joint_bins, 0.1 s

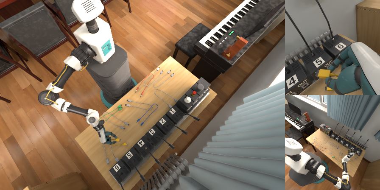R joints -23 79 111 6 -39 146, 507 -471 183, 68 33 -65, 44 -90 -1, 5, tips 12 32 124, 16 60 126, 7 45 62, -10 43 56, -22 42 51. Torso joints 326. Base. Camera 687 -386 1199, -21 28 -94, 80 59 0

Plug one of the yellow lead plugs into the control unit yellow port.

137 116 131 129 119 117 0 128 128 128 128 128 128 128 128 128 128 128 128 128 128 128 128 128 128 128
